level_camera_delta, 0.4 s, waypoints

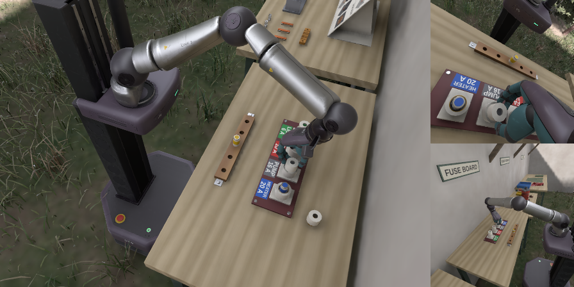R 234 780 532, 16 98 -13, -75 21 62, 30, tips 9 24 124, 24 72 126, 5 67 124, -10 43 56, -22 42 51. Base. Camera 848, 0 79 61, 100 0 0

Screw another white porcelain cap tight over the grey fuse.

R498500497499500500513t506494500i500503500m501510501r500497508l501498507 B500500500
